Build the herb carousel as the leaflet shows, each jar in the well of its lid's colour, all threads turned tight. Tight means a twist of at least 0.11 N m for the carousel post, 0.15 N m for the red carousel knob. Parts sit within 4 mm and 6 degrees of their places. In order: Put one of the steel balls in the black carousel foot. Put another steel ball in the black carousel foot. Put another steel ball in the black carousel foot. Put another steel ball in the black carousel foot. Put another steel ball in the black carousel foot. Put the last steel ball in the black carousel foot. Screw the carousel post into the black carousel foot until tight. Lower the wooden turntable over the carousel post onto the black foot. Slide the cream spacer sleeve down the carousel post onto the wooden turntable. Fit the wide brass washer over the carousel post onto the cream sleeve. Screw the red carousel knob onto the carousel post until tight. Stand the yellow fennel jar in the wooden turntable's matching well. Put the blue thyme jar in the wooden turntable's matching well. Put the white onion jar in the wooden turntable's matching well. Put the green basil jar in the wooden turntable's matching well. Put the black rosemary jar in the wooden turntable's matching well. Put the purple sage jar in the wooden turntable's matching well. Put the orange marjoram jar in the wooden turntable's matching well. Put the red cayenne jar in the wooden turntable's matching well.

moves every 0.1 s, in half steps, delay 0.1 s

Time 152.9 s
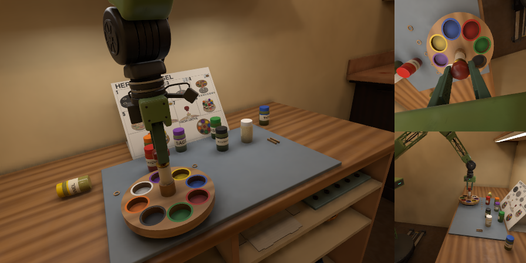C523 R474556349500600500529500404034e523407289

R500500500498580501500
R500500500498580501500
R499500498500582500500
R499500498500572500500
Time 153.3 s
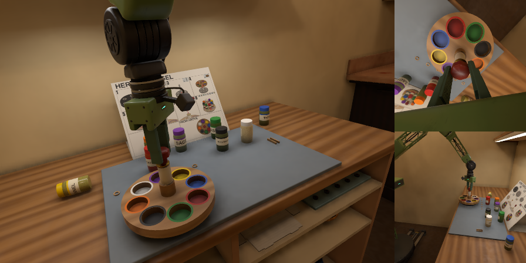C523 R474556349500600500469500405034e523407289

R500500500498542501500
R500500500498514501510
R500500500500502500509
hold
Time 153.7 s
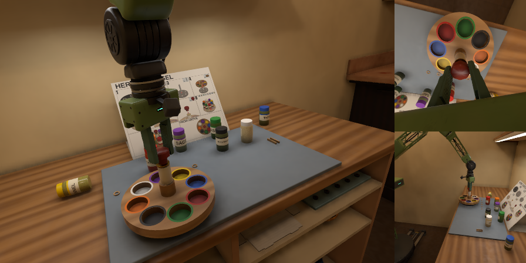C523 R474556349500600500439500421034e523407289

hold
R500500500498488501500
R500500500500458500500
R500500500500432500500
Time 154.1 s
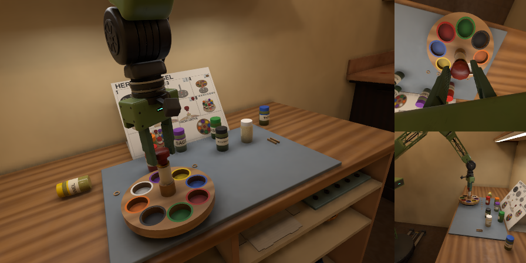C523 R474556349500600500441500419043e523407289

R499500498500420500500
R500500500500418500500
R500500500500418500500
R500500500500418500500
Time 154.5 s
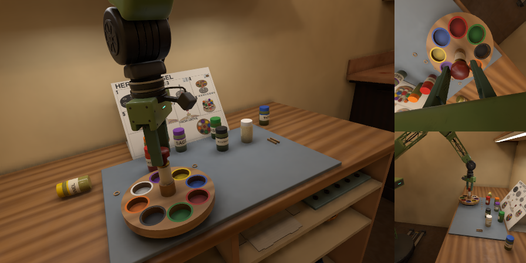C523 R474556349500600500493500400043e523407289

R500500500500418500500
R500500500500418500500
R500500500500418500500
R500500500500420500500
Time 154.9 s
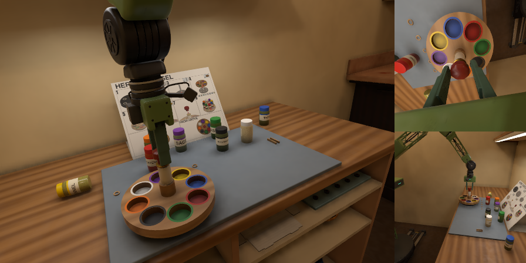C523 R474556349500600500552500415043e523407289

R500500500500420500500
R500500500500418500500
R500500500500418500500
R500500500500418500500
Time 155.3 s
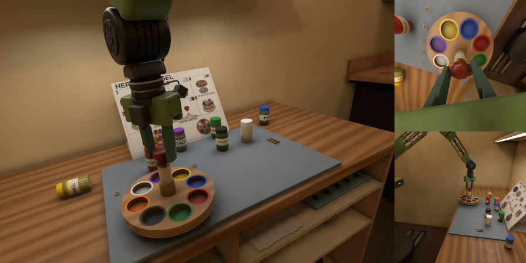C523 R474556349500600500592500460043e523407288

R500500500500418500500
R500500500500418500500
R500500500500420500500
R500500500500420500500
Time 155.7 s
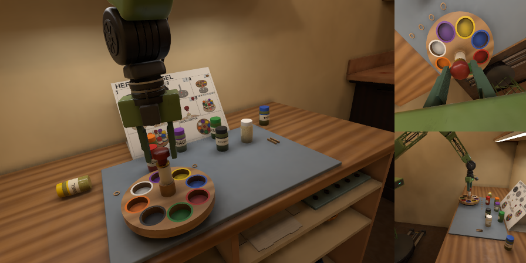C523 R474556349500600500598500521043e523407288

R500500500500418500500
R500500500500418500500
R500500500500418500500
R500500500500418500500
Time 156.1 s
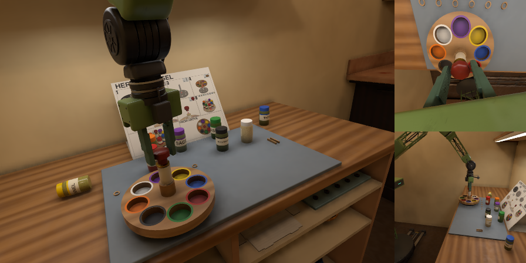C523 R474556349500600500568500573043e523407288

R500500500500418500500
R500500500500418500500
R500500500500420500500
R500500500500420500500
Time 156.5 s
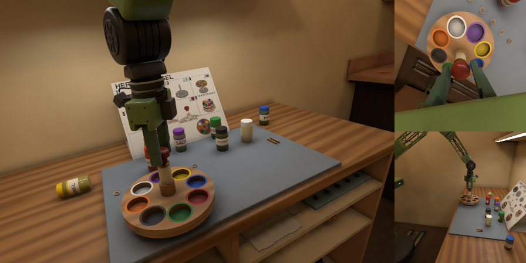C523 R474556349500600500513500599043e523407289

R500500500500418500500
R500500500500418500500
R500500500500418500500
R500500500500418500500
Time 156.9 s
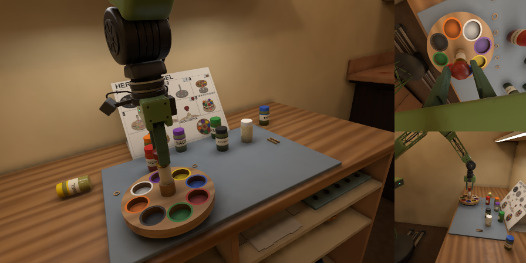C523 R474556349500600500454500589043e523407289

R500500500500418500500
R500500500500418500500
R500500500501420502500
R500500500501420502500
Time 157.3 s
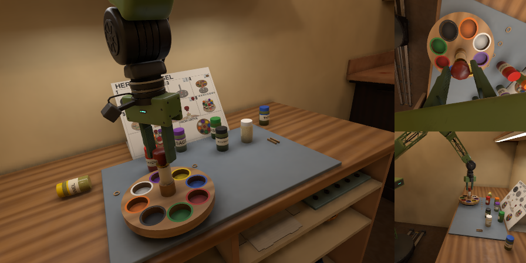C523 R474556349500600500411500545043e523407289

R500500500500418500500
R500500500500418500500
R500500500500418500500
R500500500500434500500
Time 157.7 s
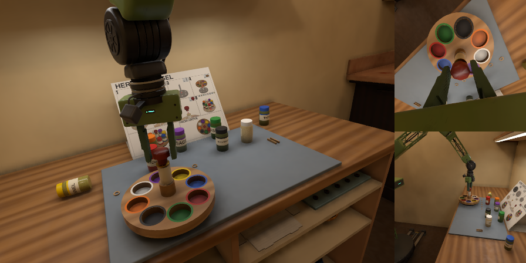C523 R474556349499600500401499486043e523407289

R498500501500466500500
R500500500500490500460
R500500500500500500460
R500500500500502500460
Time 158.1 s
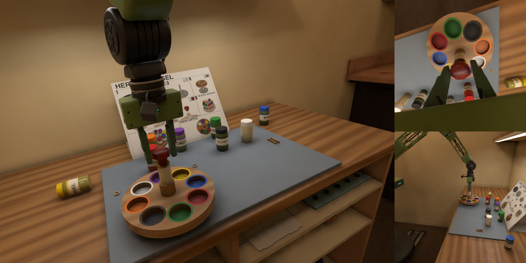C523 R474556349500600499410500457042e523407289

R500500500500500500490
R500500500500500500490
R500500500500500500490
hold
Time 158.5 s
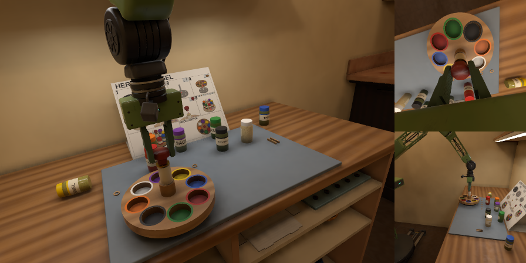C523 R474556349500600499410499457034e523407289

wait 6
R497500499
hold
hold
R500500500500534500500
R500500500500568500500
R500500500500582500500
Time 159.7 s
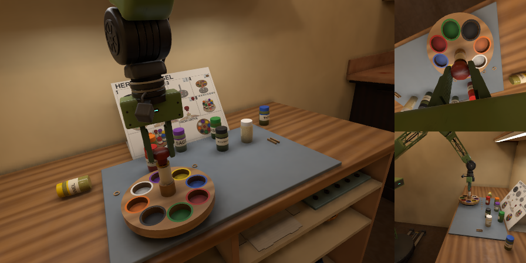C523 R474556349500600500404499473034e523407289

R499500498500582500500
R499500498500582500500
R500500500500582500500
R500500500500582500500
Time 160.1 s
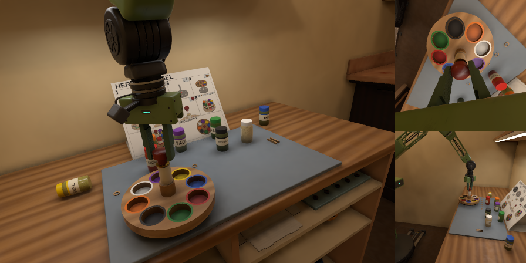C523 R474556349499600500406499534034e523407289

R500500500499582498500
R500500500499582498500
R499500498500582500500
R499500498500580500500
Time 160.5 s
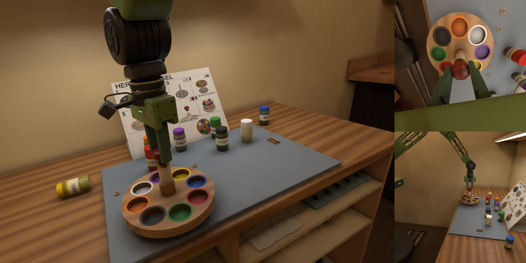C523 R474556349499600500443499582034e523407289

R500500500499580498500
R500500500499582498500
R501500497500582500500
R501500497498582501500
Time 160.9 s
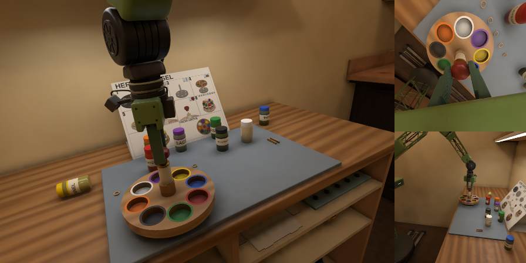C523 R474556349500600501500499600034e523407288

R499500498498582501500
R501500497500582500500
R501500497498582501500
R501500497498582501500
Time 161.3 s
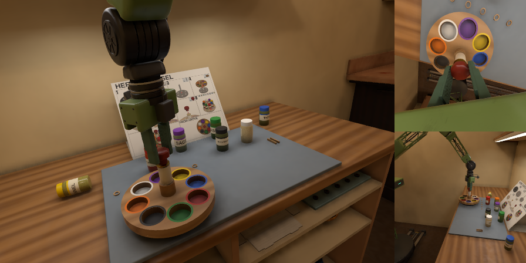C523 R474556349500600501558499582034e523407288

R501500497498582501500
R501500497498582501500
R499500498498582501500
R498500497498580501500
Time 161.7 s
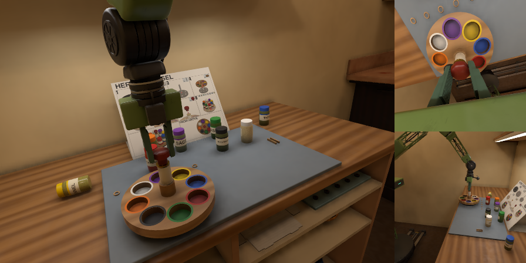C523 R474556349501600501594499533034e523407288

R498500497498580501500
R499500498498582501500
R499500498498582501500
R499500498500582500500
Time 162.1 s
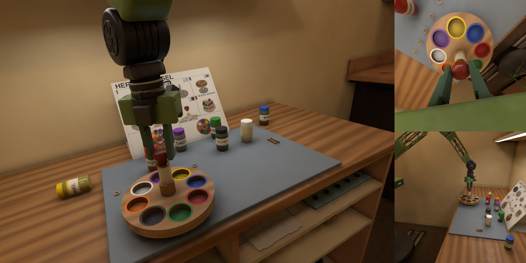C523 R474556349501600500596499473034e523407289

R498500497500582500500
R498500497500582500500
R499500498500582500500
R499500498500582500500
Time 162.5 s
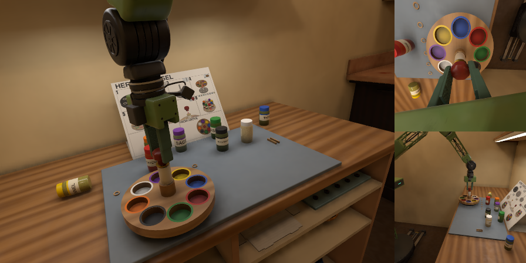C523 R474556349501600500563499422034e523407289

R499500498501582502500
R498500497501582502500
R496500498500582500500
R497500499500582500500
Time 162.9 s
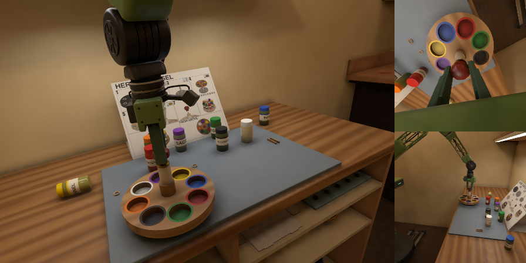C523 R474556349500600500506500400034e523407289

R497500499501580502500
R497500499501580502500
R497500499500572500500
R497500499500542500500
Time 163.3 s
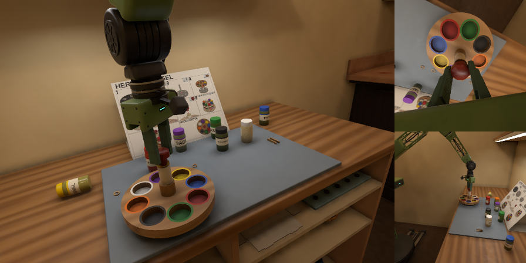C523 R474556349500600500449500414034e523407289

R497500499500514500510
R497500499500502500509
hold
hold
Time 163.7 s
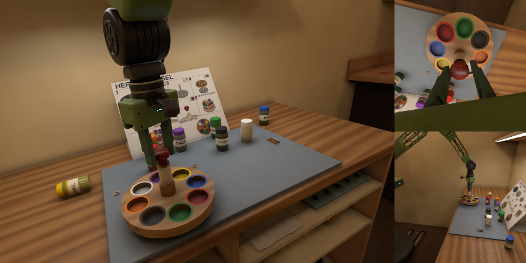C523 R474556348500600499439500421044e523407289

R500502500500488500500
R500500500500458500500
R500500500500430500500
R500500500500420500500
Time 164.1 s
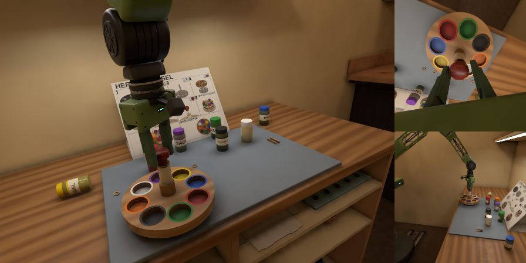C523 R474556348500600500456500410043e523407289

R500500500500418500500
R500500500500418500500
R502500499500418500500
R500500500500420500500
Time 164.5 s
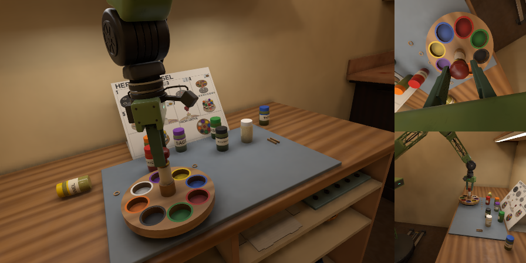C523 R474556348500600500517500401043e522407289

R501500502500420500500
R501500502498418501500
R500500500498418501500
R500500500500418500500
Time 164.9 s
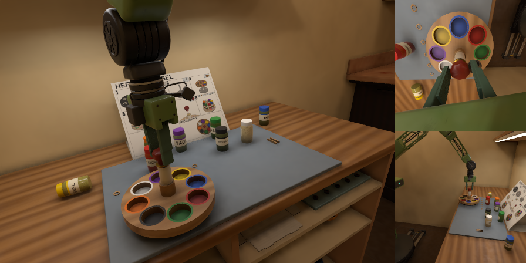C523 R474556349500600499570499429043e523407289

R499500498500418500500
R500500500500418500500
R500500500500418500500
R500500500500420500500
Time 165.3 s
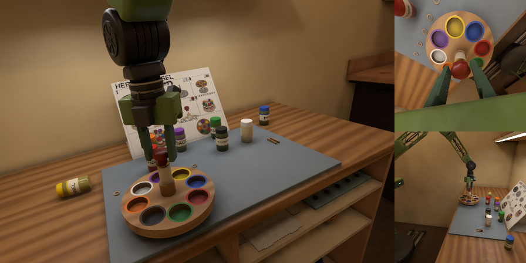C523 R474556349501600500599499483043e523407289

R500500500500420500500
R500500500500418500500
R500500500500418500500
R500500500500432500500
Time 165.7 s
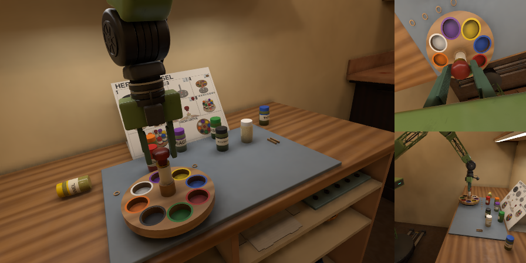C523 R474556348501600500590499543043e523407288

R500500500500462500500
R500500500500488500460
R500500500500500500460
R500500500500502500460
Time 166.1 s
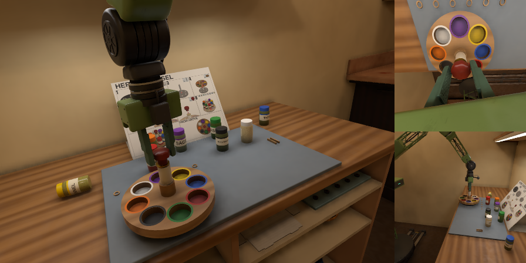C523 R474556349500600500577499563037e523407288

hold
hold
hold
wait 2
R497498499500534500500
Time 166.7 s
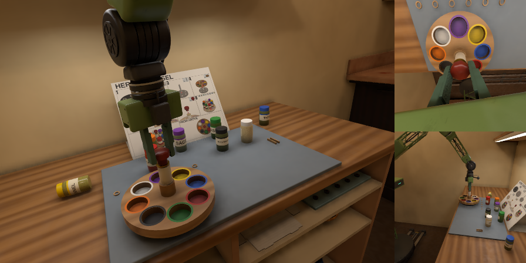C523 R474557349500600500578499563034e523407289

R497498499498568501500
R497498499498582501500
R497498499500584500500
R497498499501584502500
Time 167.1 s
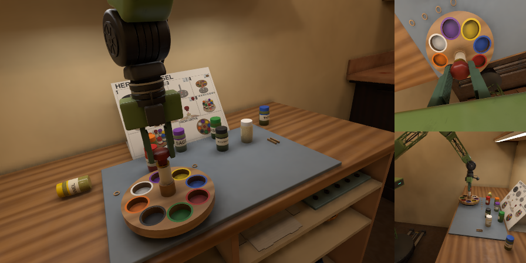C523 R474557349501600500596499528034e523407289

R498498501501584502500
R498498501500584500500
R500498500500584500500
R499498498501584502500
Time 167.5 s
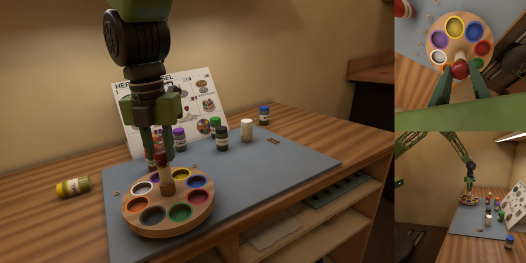C523 R474557349500600500594499467034e523407289

R499498498500584500500
R500498500500582500500
R500498500500572500500
R500498500500554500500
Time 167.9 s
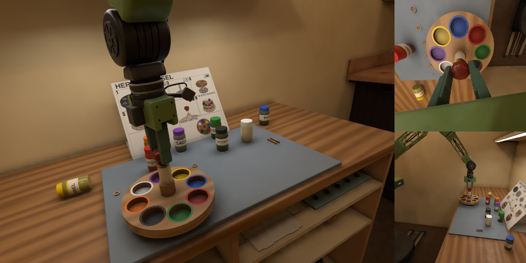C523 R474557349500600500557500418034e523407289

R499498498500540500500
R499498498500534500500
R500498500500534500500
R500498500500534500500
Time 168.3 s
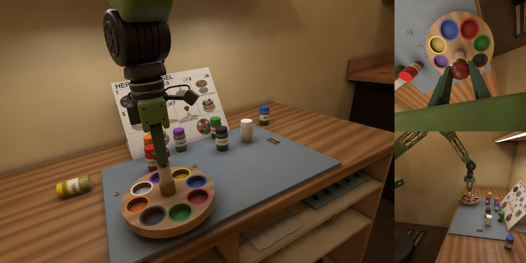C523 R474557349500600500523500403034e523407289

R500498500500536500500
R499498498500536500500
R499498498500528500500
R500498500500514500500
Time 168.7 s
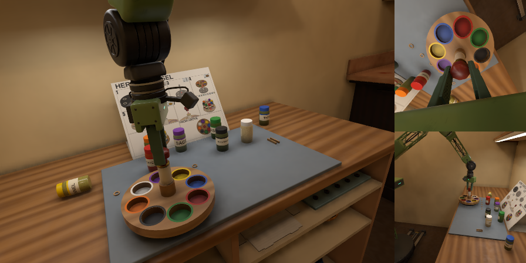C523 R474557349500600500501500400034e523407289

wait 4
R499496498
hold
hold
R500500500500500500500
hold
hold
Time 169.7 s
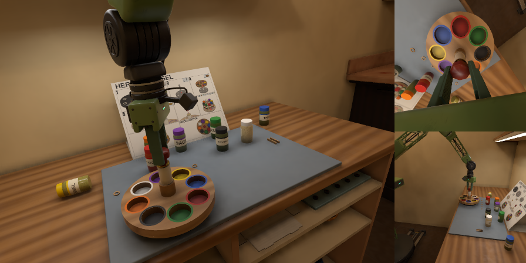C523 R474557349500600500495500400034e523407289

hold
R500500500500500500510
hold
hold
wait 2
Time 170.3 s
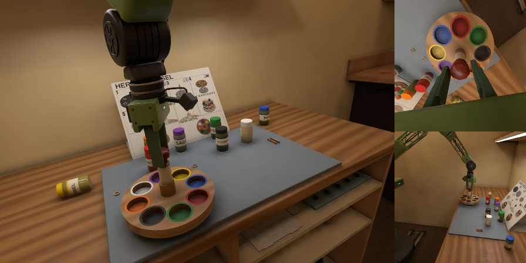C523 R474557349500600500495500400044e523407289

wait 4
R500502500500502500500
hold
hold
hold
R500490500
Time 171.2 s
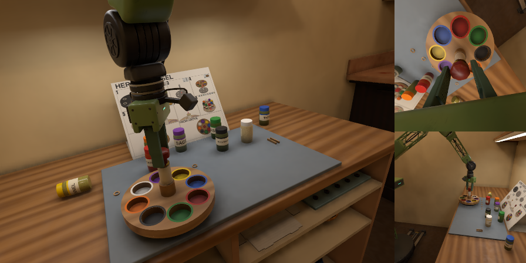C523 R474557349500600500494500400044e523407289

R500480500
R500466500
R500456500
R500462500
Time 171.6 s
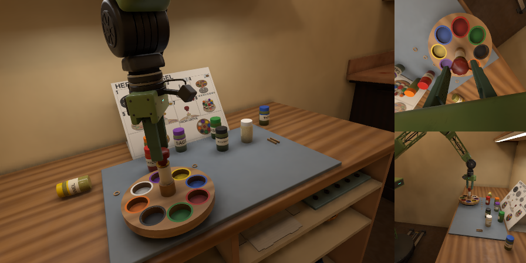C523 R474552349500600500494500400044e524405288

R499474498
hold
R500496500
hold
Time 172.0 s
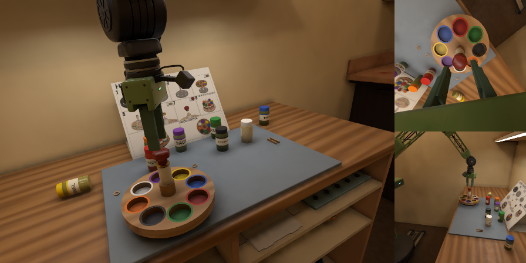C523 R474547349500600500494500400044e525401285

hold
hold
B501506500
B501516500
B500528500
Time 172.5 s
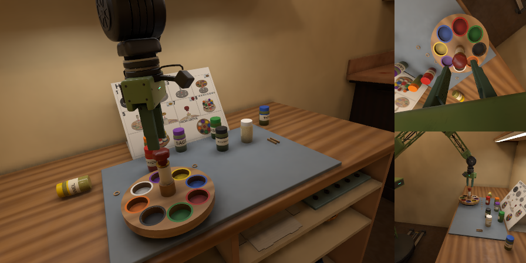C523 R473547349500600500494500400044e525401285

B500538500
B500546500
B500553500
B500559500
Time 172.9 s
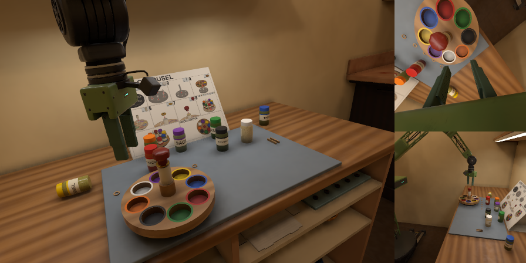C523 R457547341500600500494500400044e511401279

B501562500
B501562500
B500561499
B500557499
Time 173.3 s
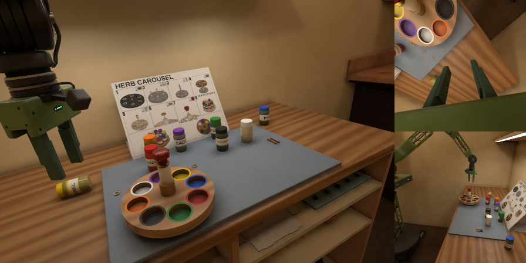C523 R433547329500600500494500400044e487401267

B500552500
B500544500
B500535500
B500525500
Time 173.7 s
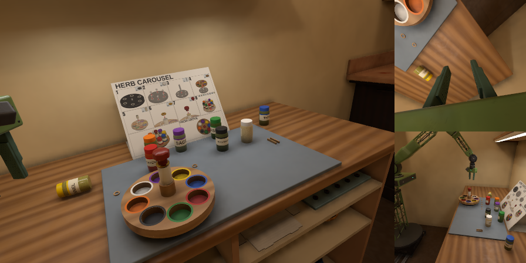C523 R414547319500600500494500400044e467402257

B500514500
hold
hold
hold
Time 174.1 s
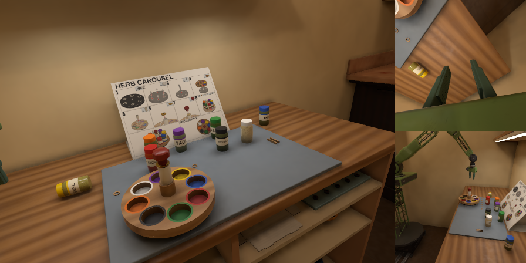C523 R409547317500600500494500400044e461402254

hold
hold
hold
R499506510500498496500
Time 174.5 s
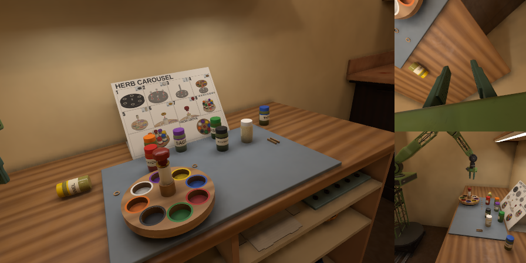C523 R410547317500600500494500400044e461401254

R497514525499494491503
R491526547500490484500
R490536565500486477500
R488542577501482474500
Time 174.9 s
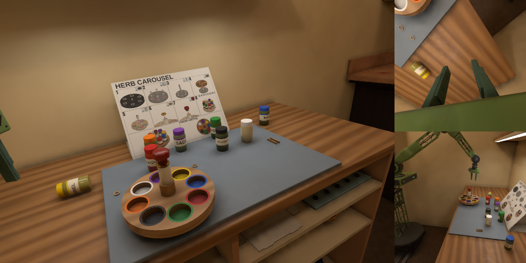C523 R408550324509600500500500400047e458408257

R489544582501480471504
R488542584503482470500
R486542585506482471500
R489542586506480471500
